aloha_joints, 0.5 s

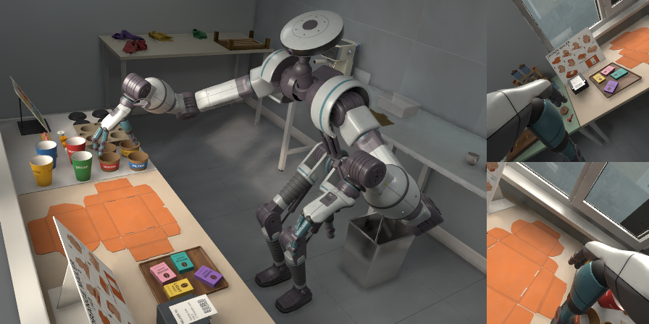R joints 85 35 -36 96 42 -95 34, 839 -218 948, -11 1 -99, 99 0 -11, 119, tips 21 -14 152, 30 130 154, 6 130 155. L joints 22 61 41 114 69 -91 4, 551 626 1016, 0 0 -100, -100 0 0, 119, tips 21 14 152, 30 -130 154, 6 -130 154. Torso joints 387. Base. Camera 1297 1310 1784, -50 -72 -48, -85 52 11
[0.387, 1.070, 0.719, 1.985, 1.202, -1.582, 0.064, 1.00, 0.021, 0.014, 0.152, 0.030, -0.130, 0.154, 0.006, -0.130, 0.154, 1.482, 0.603, -0.633, 1.679, 0.729, -1.659, 0.586, 1.00, 0.021, -0.014, 0.152, 0.030, 0.130, 0.154, 0.006, 0.130, 0.155, 0.387, 0.000, 0.000, 0.000]

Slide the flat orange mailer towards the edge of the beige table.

[0.387, 1.071, 0.719, 1.985, 1.202, -1.582, 0.065, 1.00, 0.021, 0.013, 0.152, 0.030, -0.130, 0.154, 0.006, -0.130, 0.154, 1.460, 0.608, -0.610, 1.667, 0.717, -1.657, 0.551, 1.00, 0.021, -0.014, 0.152, 0.030, 0.130, 0.154, 0.006, 0.130, 0.155, 0.387, 0.000, 0.000, 0.000]
